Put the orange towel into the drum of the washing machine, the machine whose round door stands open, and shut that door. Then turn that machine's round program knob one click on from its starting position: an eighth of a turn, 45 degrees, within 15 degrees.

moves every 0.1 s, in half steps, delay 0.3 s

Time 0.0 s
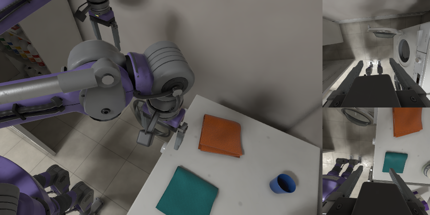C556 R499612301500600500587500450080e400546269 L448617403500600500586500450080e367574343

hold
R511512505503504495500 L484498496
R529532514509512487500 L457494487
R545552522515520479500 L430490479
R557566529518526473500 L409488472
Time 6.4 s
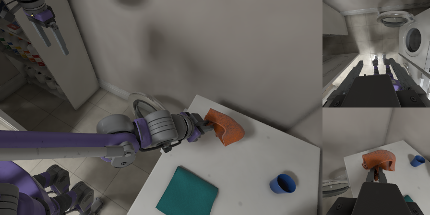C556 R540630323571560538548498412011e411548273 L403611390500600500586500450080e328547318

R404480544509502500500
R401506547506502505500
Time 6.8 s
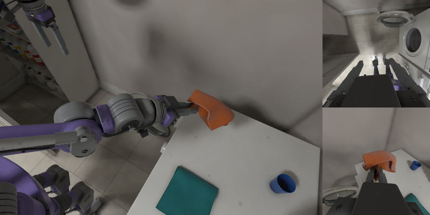C556 R523617331578549540546501411011e392546265 L403611390500600500586500450080e328547318

R411552538503510517500
R415562536500512518500
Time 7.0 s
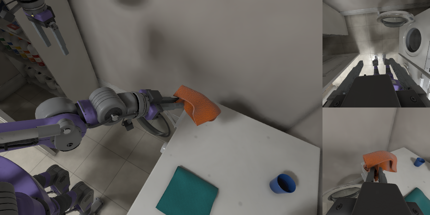C556 R513618336577550540545504411011e387546261 L403611390500600500586500450080e328547318

R421572532499516515500
R426578528499520515500
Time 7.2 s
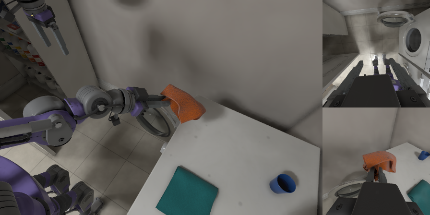C556 R502623341575553539542507410011e385546257 L403611390500600500586500450080e328547318

R432586524497526514500
R439592519496530513500
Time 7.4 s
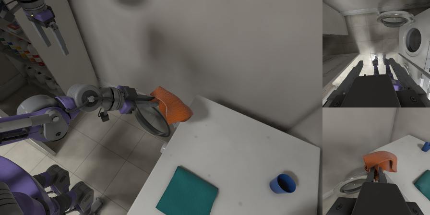C556 R493631345574558535537509408011e387546256 L403611390500600500586500450080e328547318

R451594513493534510500
R458596508492536507500
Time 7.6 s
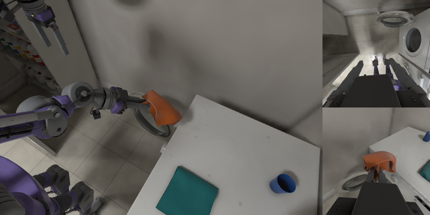C556 R486639348573561529529510405011e392545258 L403611390500600500586500450080e328547318

R466594505491538504500
R476588504491538500500
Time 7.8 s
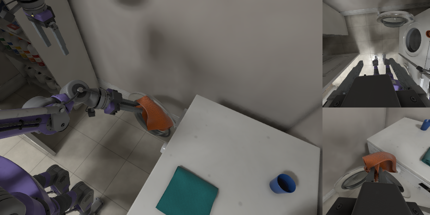C556 R479649349574564520518510402010e398546266 L403611390500600500586500450080e328547318

R485582499490538497500
R489578495489538495500
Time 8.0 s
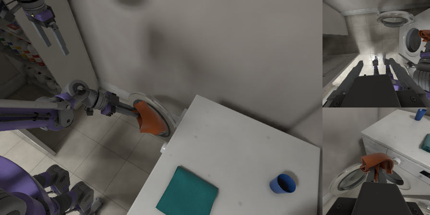C556 R475660350575566508504507400010e403548278 L403611390500600500586500450080e328547318

R495572493490538493500
R496568494491536491500
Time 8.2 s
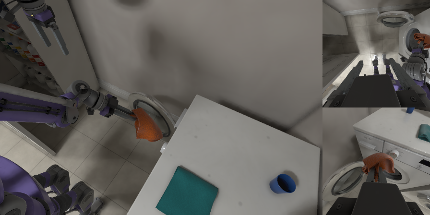C556 R473669351576565495491504401010e407553292 L403611390500600500586500450080e328547318

R498562490492536489500
R500558491493536487500
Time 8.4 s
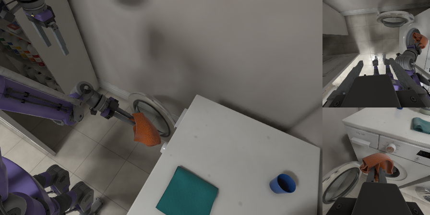C556 R472677350576563482477501403010e410560304 L403611390500600500586500450080e328547318

R500556491493534487500
R500552491493532487500
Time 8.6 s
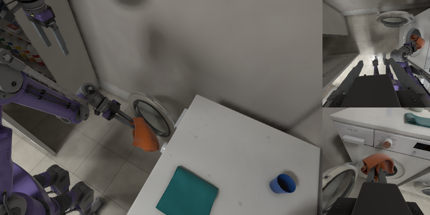C556 R472685349575559471464499407010e412568314 L403611390500600500586500450080e328547318

R499540493495526488500
R498528495497518492500
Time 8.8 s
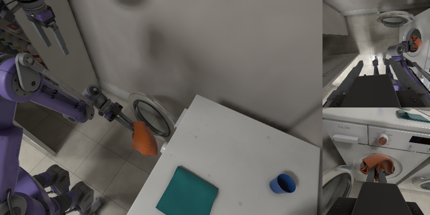C556 R472691348573555460452499412010e414577322 L403611390500600500586500450080e328547318

R499514497497510496500
hold
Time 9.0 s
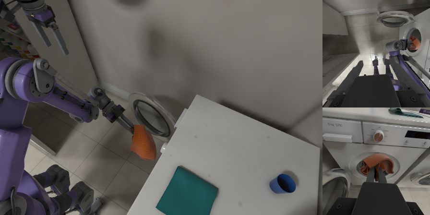C556 R472696347571550450443499418010e415585328 L403611390500600500586500450080e328547318

R500500500
hold
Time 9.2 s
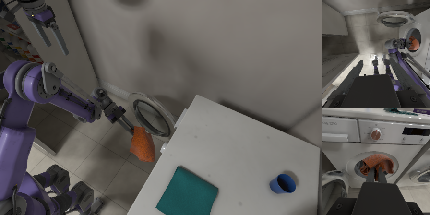C556 R472699347569548446439500421010e416590331 L403611390500600500586500450080e328547318

hold
R499506497 L500506500
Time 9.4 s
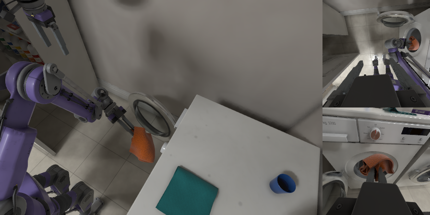C556 R472699347569548445438499421010e416591331 L403611390500600500586500450080e328547318

R499514497e498514495 L498516499e500516500
R499524497e496526489 L498526499e500530500
R497532496e495536484 L499532497e502544501
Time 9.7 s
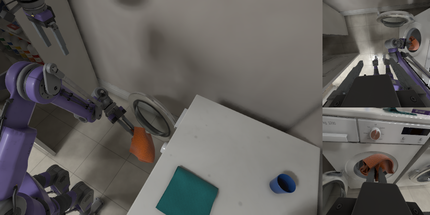C556 R472699347569548445438499421010e416591331 L403611390500600500586500450080e328547318

R498534499e495540484 L499534497500500500500e502548501
R502544501e496548489 L502544501e502550501
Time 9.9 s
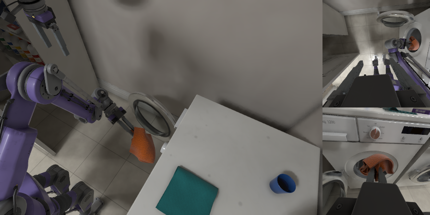C556 R472701346569548446438499421010e416592331 L403613390500600500586500450080e328548318

R502552501e499552493 L501552503e502548501
R502548501e498550495 L501548503e500544500
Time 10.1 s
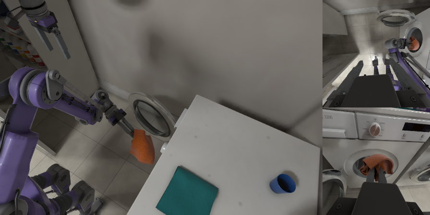C556 R471704346569548445438499421010e416596329 L403616390500600500586500450080e328553318

R499542502e498544495 L500542500e500542500
R499538502e498540495 L500540500e500540500
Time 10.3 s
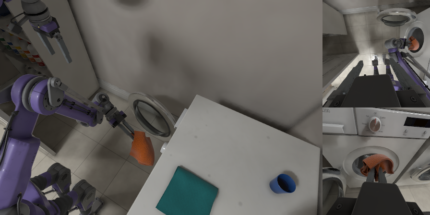C556 R471709346569548445438499421010e415602328 L403621390500600500586500450080e328558318

R500540500e497540496 L500540500e500540500
R502538501e500540496 L501538503e502540501
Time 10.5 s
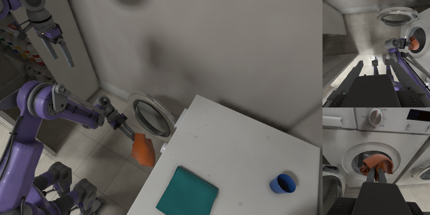C556 R471715346569548445438499421010e415607328 L403627390500600500586500450080e329563318

R502540501e499540497 L502540501e502540501
R500540500e499540497 L500540500e500538500
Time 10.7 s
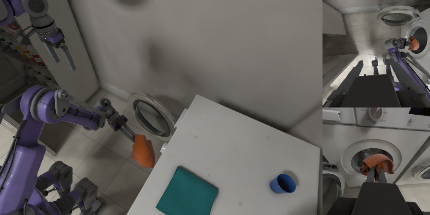C556 R471719346569548445438499421010e415612327 L403631390500600500586500450080e329568318

R499540502e499540497 L500540500e500538500
R499538502e499538497 L499538502e499540502
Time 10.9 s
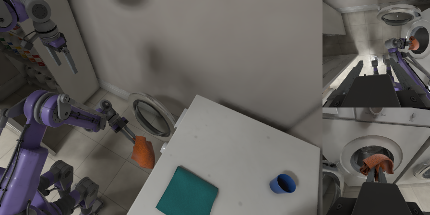C556 R471723346569548445438499421010e415616327 L403635390500600500586500450080e329572318

R500538500e501538498 L502538501e501540503
R500538500e501538498 L502538501e499540502
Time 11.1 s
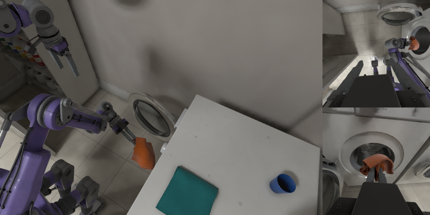C556 R471728346569548445438499421010e415620327 L403640390500600500586500450080e329576318

R500538500e501538498 L500538500e499540502
R500540500e502540501 L500542500e499542502
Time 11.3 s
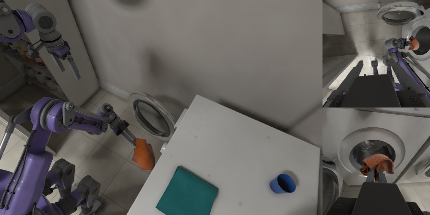C556 R471732346569548445438499421010e415625326 L403644390500600500586500450080e329580318

R500544500e502542501 L500544500e499544502
R500540500e502540501 L500540500e499542502
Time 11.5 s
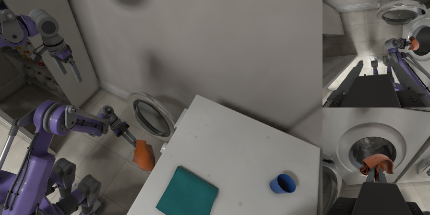C556 R471736346569548446438499421010e415629326 L404648390500600500586500450080e329585318

R500538500e502538501 L500538500e499544502
R500542500e502540501 L500542500e498546504
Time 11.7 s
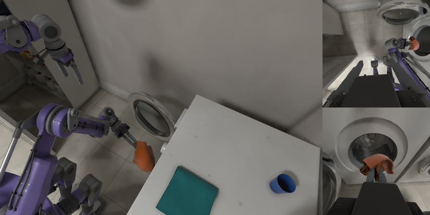C556 R471741346569548446438499421010e415633326 L404653390500600500586500450080e329589319

R502544501e503542504 L501544503e498544504
R501538503e504538502 L501540503e498542504
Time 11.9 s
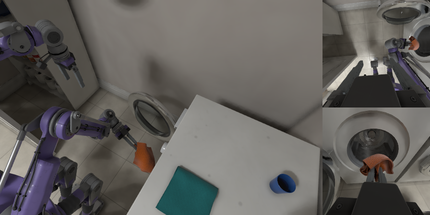C556 R472745346569548446438499421010e415637326 L404657390500600500586500450080e329594319

R500536500e502534501 L500536500e498542504
R498536499e502534501 L499536497e497542501
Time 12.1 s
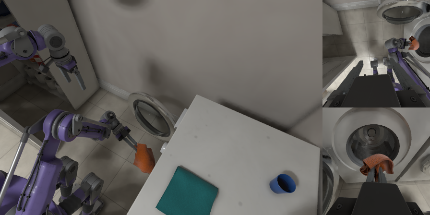C556 R472750346569548446438499421010e415642326 L404662390500600500586500450080e328599319

R500536500e503536504 L498538499e497540501
R500534500e504534502 L500536500e496540503
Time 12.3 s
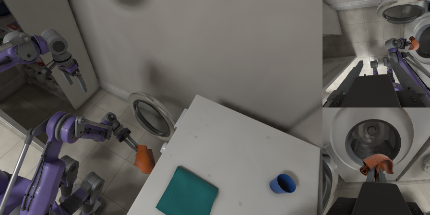C556 R472754347569548446438499421010e416646327 L404666391500600500586500450080e328603320

R500528500e502528501 L500528500e497538501
R500520500e500520500 L499518497e497528501
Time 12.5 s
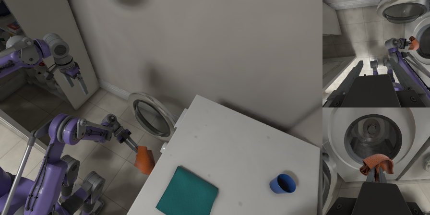C556 R472758347569548446438499421010e416650327 L404670390500600500586500450080e328607320

R500512500 L499512497e496514498
hold
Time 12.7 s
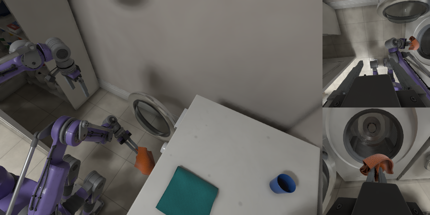C556 R472762347569548446438499421010e416653327 L404674390500600500587500450080e328612320

hold
hold
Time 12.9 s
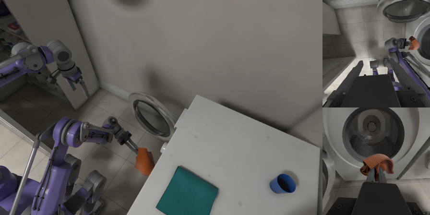C556 R472764347569548446438499421010e416656327 L403676390500600500587500450080e328615320

hold
hold
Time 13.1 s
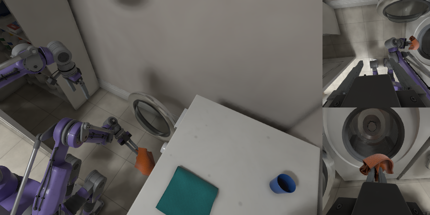C556 R472765347569548446438499421010e416656327 L403677390500600500586500450080e327616320

hold
hold
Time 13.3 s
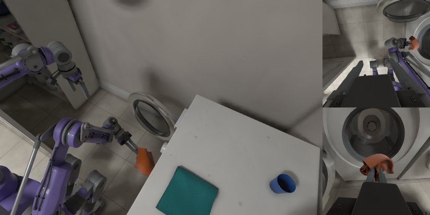C556 R472765347569548446438499421010e416656327 L403677390500600500586500450080e327616320

hold
hold
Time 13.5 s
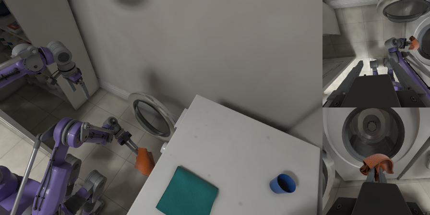C556 R472765347569548446438499421010e416656327 L403677390500600500586500450080e327616320

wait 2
R517500488499502497500
R538500477498502495500
R556502468496500494500
R566502462495500493500
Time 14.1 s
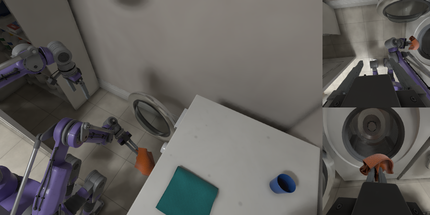C556 R472765347569548446438499421010e416656327 L403677390500600500586500450080e328616320

R570504459496500494500
R572504458496500494500
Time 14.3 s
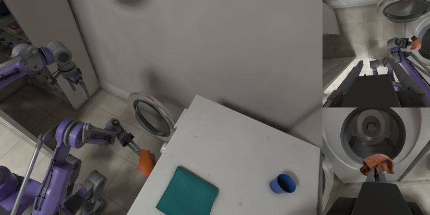C556 R477765343570546445438500422010e418656327 L403677390500600500586500450080e328616320

R572504458495500493500
R572506458
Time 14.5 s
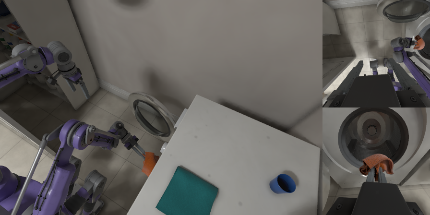C556 R485765339571543444438500422010e422658326 L403677390500600500586500450080e327616320

R572510460496500496500
R572512458
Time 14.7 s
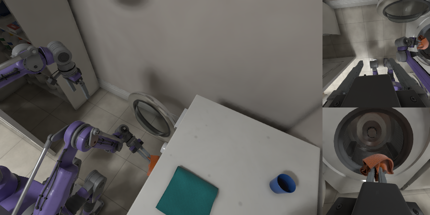C556 R492766334572541444438500421010e426659325 L403677390500600500586500450080e327616320

R572514458497502496500
R572520458
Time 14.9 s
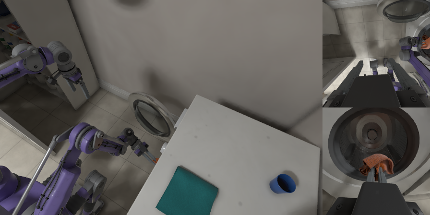C556 R500767330572539443438500421010e430660324 L403677390500600500586500450080e327616320

R572526460500500500500
R571530462
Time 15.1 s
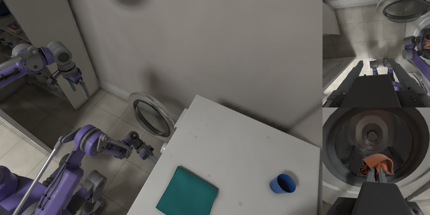C556 R508768325573537442438500422010e434663322 L403677390500600500586500450080e327616320

R568538462503500504500
R563544462505500507500
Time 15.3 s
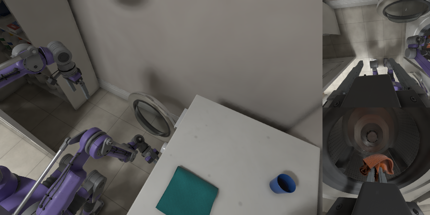C556 R516770320573537442438500422010e438665321 L403677390500600500586500450080e327616320

R557548466507500508500
R552550472509500509500
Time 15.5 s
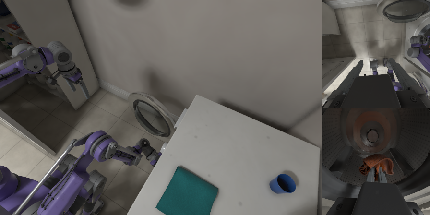C556 R524774316573537442438500422010e443668319 L403677390500600500586500450080e327616320

R546550476508500511500
R540548478508500511500
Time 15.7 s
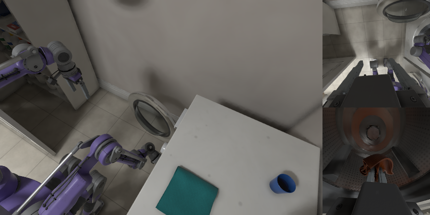C556 R531779312571541443438499422010e447672317 L403677390500600500586500450080e327616320

R535546479509500509500
R531544482509500509500
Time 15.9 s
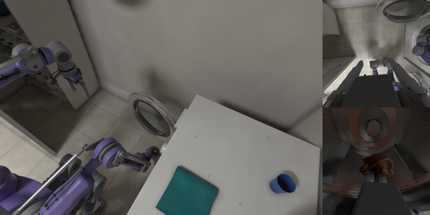C556 R536785309570545444438500422010e451675315 L403677390500600500586500450080e327616320

R528542485508500511500
R525538486506500510500
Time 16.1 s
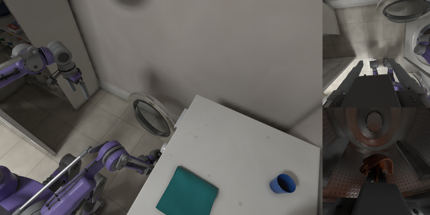C556 R540790307568549446438500422010e454678313 L403677390500600500586500450080e327616320

R523534489505500507500
R518528491506500505500
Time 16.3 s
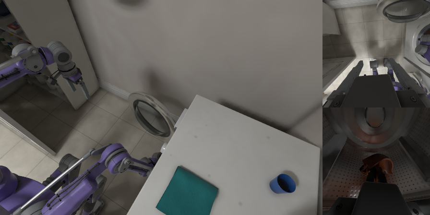C556 R544795305566553448438500421010e456681311 L403677390500600500586500450080e327616320

R510516494
hold
